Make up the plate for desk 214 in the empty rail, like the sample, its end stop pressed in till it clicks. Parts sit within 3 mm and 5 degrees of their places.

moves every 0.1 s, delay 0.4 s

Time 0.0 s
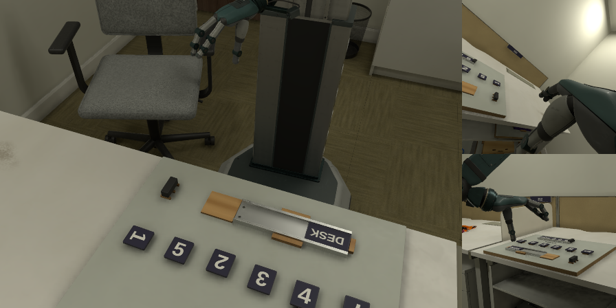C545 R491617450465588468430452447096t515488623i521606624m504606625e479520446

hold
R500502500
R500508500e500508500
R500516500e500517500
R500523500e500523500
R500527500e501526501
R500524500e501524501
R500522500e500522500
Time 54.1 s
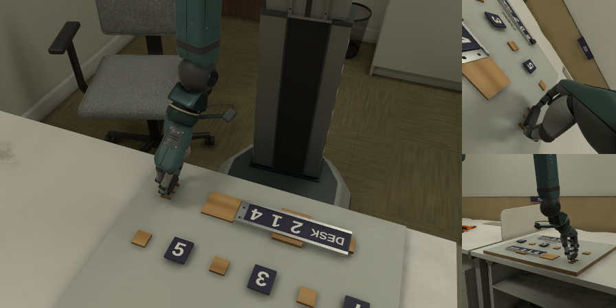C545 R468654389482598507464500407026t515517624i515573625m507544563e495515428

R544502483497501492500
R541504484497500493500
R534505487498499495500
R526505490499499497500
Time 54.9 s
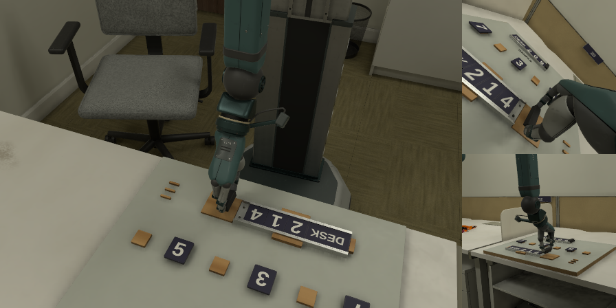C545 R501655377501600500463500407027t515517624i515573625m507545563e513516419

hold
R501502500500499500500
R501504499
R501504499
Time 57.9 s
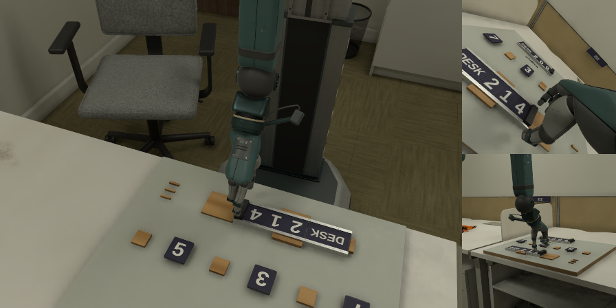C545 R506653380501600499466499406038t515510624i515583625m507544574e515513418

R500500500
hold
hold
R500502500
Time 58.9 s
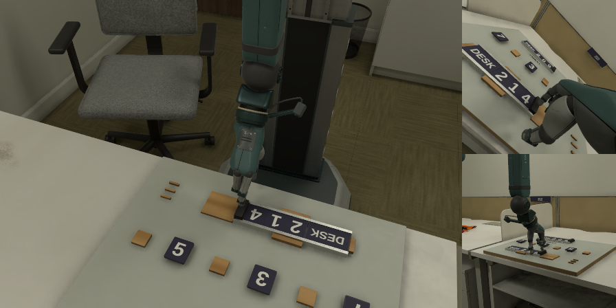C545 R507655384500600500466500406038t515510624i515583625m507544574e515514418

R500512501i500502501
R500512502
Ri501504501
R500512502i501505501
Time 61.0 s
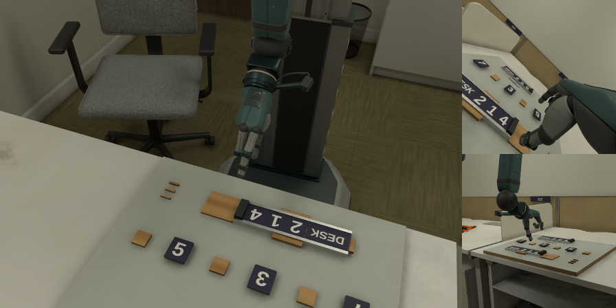C545 R507632385486591461469458414049t515503624i515591626m507544574e515509419

hold
hold
hold
hold
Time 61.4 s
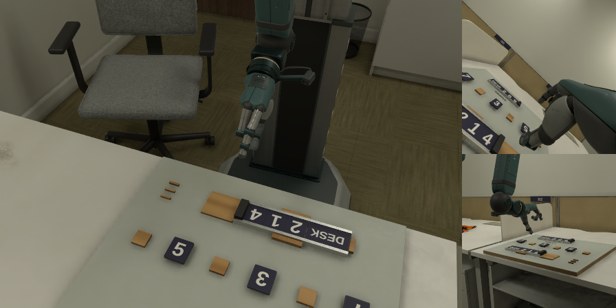C545 R508625385481582447472443422049t515503624i515591626m507544574e515512419

hold
hold
hold
hold
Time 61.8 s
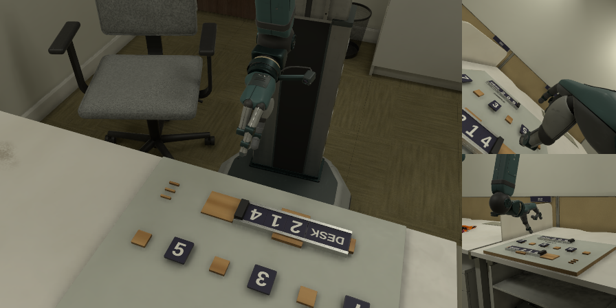C545 R508625385481582446472443423049t515503624i515591626m507544574e515512419

hold
hold
hold
hold
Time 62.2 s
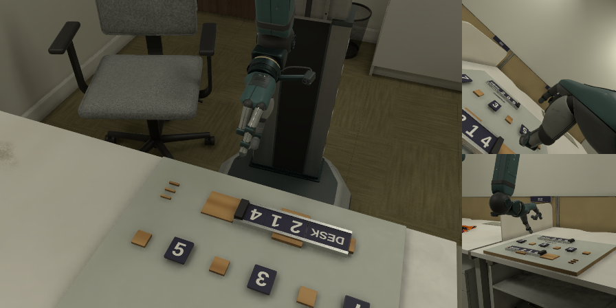C545 R508625385481582446472443423049t515503624i515591626m507544574e515512419

done
